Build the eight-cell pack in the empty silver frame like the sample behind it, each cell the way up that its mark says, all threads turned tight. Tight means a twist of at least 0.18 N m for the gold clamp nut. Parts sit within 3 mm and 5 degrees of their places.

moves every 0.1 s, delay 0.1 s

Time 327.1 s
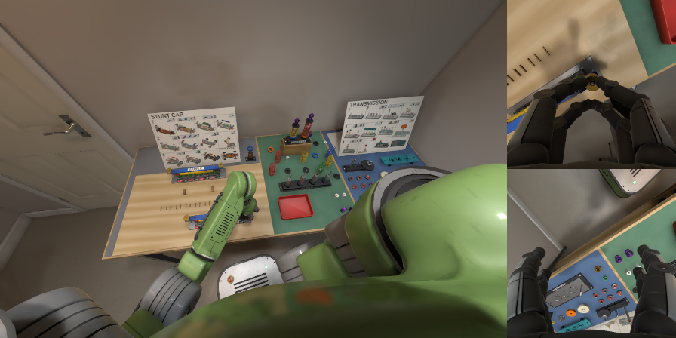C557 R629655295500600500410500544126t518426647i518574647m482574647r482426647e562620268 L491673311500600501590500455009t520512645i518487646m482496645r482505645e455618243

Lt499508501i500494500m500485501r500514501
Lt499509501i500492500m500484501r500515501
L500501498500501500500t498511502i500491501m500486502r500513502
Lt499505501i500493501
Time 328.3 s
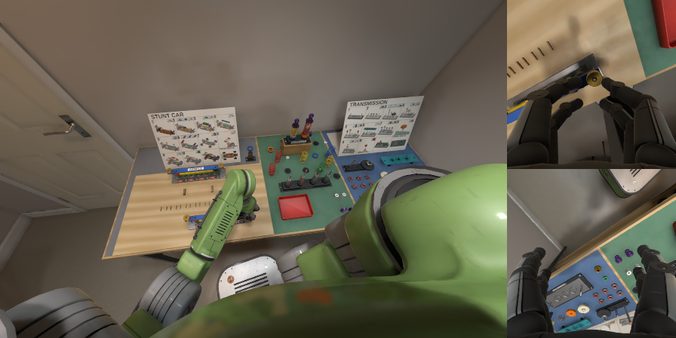C557 R629655295500600500410500544126t518426647i518574647m482574647r482426647e562620268 L490670311500600500594500466026t519521647i518479647m482480646r482520646e455617243

L485497497500461500500
L483499497500455500500
L482500497499453500500
L482501497499452500500
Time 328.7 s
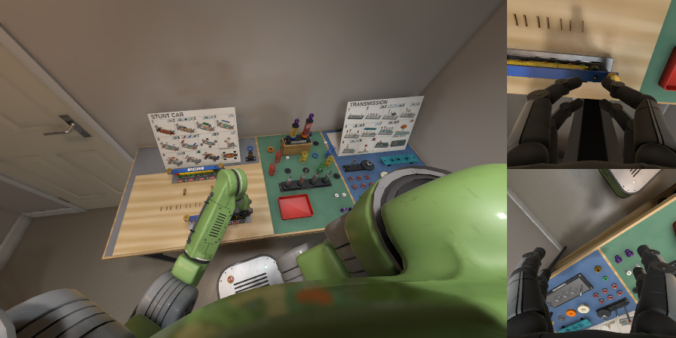C557 R629655295500600500410500544126t518426647i518574647m482574647r482426647e562620268 L484669310501600500596499527026t519521647i518479647m482480646r482520646e453619241

L482500497500452501500
L483500497500452501500
L482500497500453500500
L482500497500453500500
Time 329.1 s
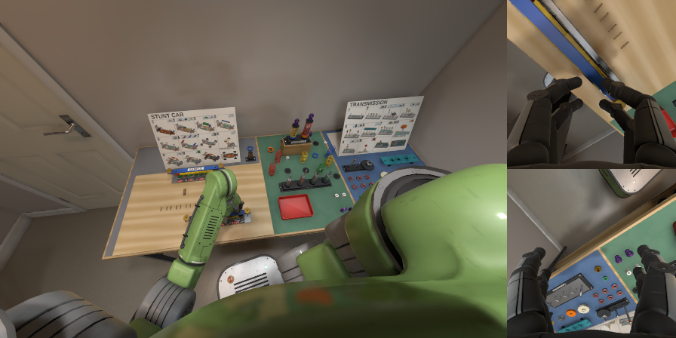C557 R629655295500600500410500544126t518426647i518574647m482574647r482426647e562620268 L476669309500600500554500584026t519521647i518479647m482479646r482520646e451623238

L482500497499452500500
L482500498499452500500
L482500498500452501500
L483500497500453501500
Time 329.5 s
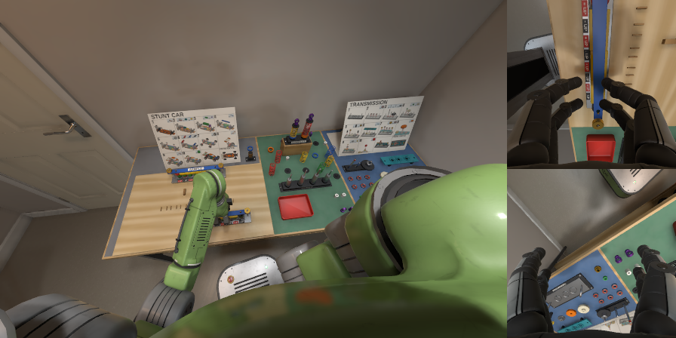C557 R629655295500600500410500544126t518426647i518574647m482574647r482426647e562620268 L468669308501600500483500599026t519521647i518479647m482479646r482520646e450626237

L483500497500452500500
L482500497500452500500
L482500497499452500500
L482500497499453500500
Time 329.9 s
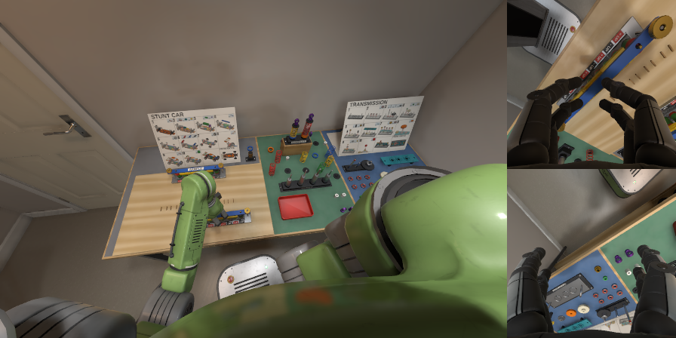C557 R629655295500600500410500544126t518426647i518574647m482574647r482426647e562620268 L461669307500600500422500562026t519521647i518479647m482479646r482520646e449630235

L482500497500453500500
L483500498500452501500
L483500497499452500500
L482500497500452500500
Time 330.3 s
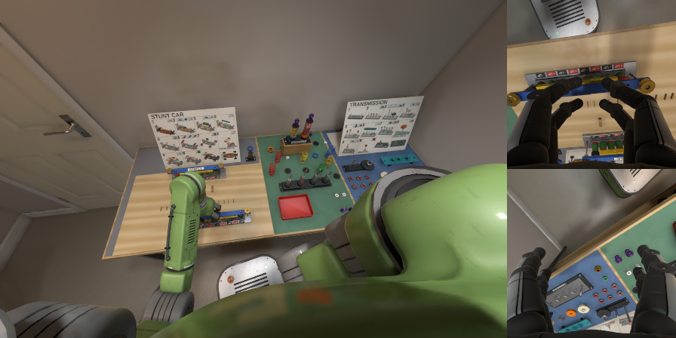C557 R629655295500600500410500544126t518426647i518574647m482574647r482426647e562620268 L453669306500600500400500493026t519521647i518479647m482479646r482520646e449633234

L482500497500453500500
L482500497500453500500
L482500497499452500500
L483500497499452500500
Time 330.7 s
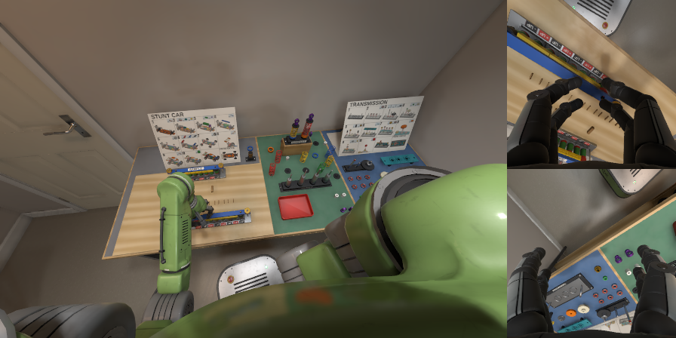C557 R629655295500600500410500544126t518426647i518574647m482574647r482426647e562620268 L446669305500600500430500428026t519521647i518479647m482479646r482520646e449634234

L483500497500453501500
L482500497500453501500
L482500497500452500500
L483500497500452500500
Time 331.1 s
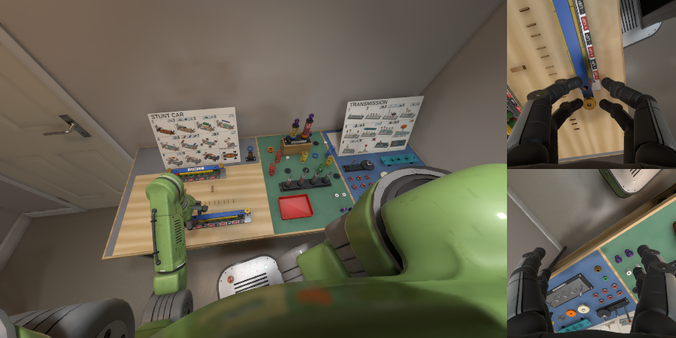C557 R629655295500600500410500544126t518426647i518574647m482574647r482426647e562620268 L438669304500600500495500400026t519521647i518479647m482479646r482520646e449634234

L482500497500452500500
L482500497500453500500
L485500497500458501500
L487501498500465501500
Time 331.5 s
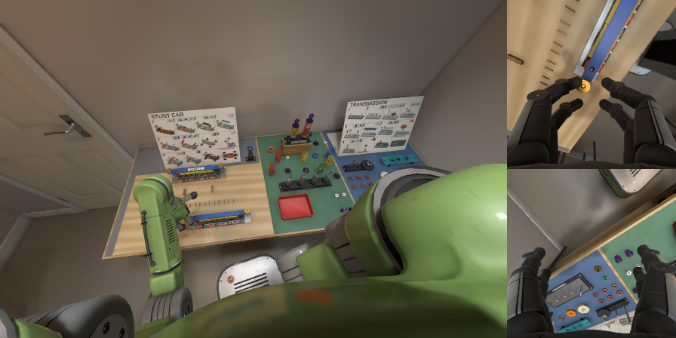C557 R629655295500600500410500544126t518426647i518574647m482574647r482426647e563620268 L431669304501600500562500422026t519521647i518479647m482479646r482520646e449634234

L491503499500475500500
L495506499500485500500
L497505498500493500500
hold
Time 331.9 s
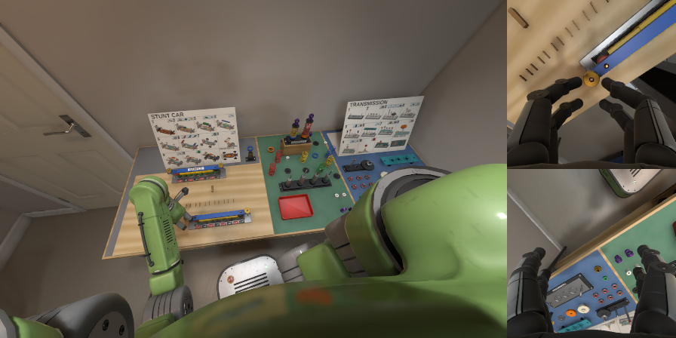C557 R629655295500600500410500544126t518426647i518574647m482574647r482426647e563620268 L427671303500600500585500447026t519521647i518479647m482479646r482520646e448636235

hold
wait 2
L500501499
L500503499
L500504499e501501499
